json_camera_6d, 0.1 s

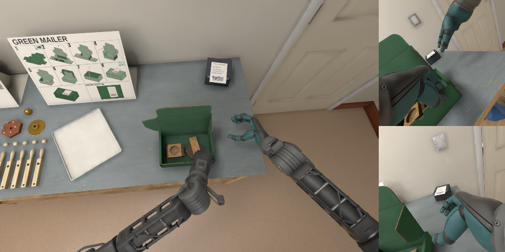R 167 7 709, -76 2 65, 28 -89 36, 56, tips 15 11 124, 21 82 126, 4 82 125, -12 83 122. L 61 142 736, 5 19 98, -22 96 -18, 0, tips 17 -41 123, 22 -54 126, 5 -50 124, -12 -46 121. Base. Head 0 69. Camera 1617, 0 -36 -93
{"right": {"position": [0.167, 0.007, 0.709], "rotation": [-0.589, -0.452, -0.670, 0.278, -0.892, 0.356], "gripper": 0.056, "thumb": [0.015, 0.011, 0.124], "index": [0.021, 0.082, 0.126], "middle": [0.004, 0.082, 0.125], "ring": [-0.012, 0.083, 0.122]}, "left": {"position": [0.061, 0.142, 0.736], "rotation": [0.975, 0.206, -0.086, -0.219, 0.960, -0.177], "gripper": 0.000, "thumb": [0.017, -0.041, 0.123], "index": [0.022, -0.054, 0.126], "middle": [0.005, -0.050, 0.124], "ring": [-0.012, -0.046, 0.121]}, "base": [0.000, 0.000, 0.000], "head": [-0.001, 1.200]}

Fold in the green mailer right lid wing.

{"right": {"position": [0.164, 0.022, 0.705], "rotation": [-0.690, -0.333, -0.642, 0.177, -0.939, 0.296], "gripper": 0.038, "thumb": [0.015, 0.022, 0.124], "index": [0.021, 0.072, 0.126], "middle": [0.004, 0.071, 0.125], "ring": [-0.012, 0.072, 0.122]}, "left": {"position": [0.061, 0.143, 0.735], "rotation": [0.974, 0.210, -0.086, -0.223, 0.958, -0.179], "gripper": 0.000, "thumb": [0.016, -0.052, 0.119], "index": [0.021, -0.044, 0.122], "middle": [0.005, -0.048, 0.124], "ring": [-0.012, -0.044, 0.121]}, "base": [0.000, 0.000, 0.000], "head": [0.002, 1.199]}
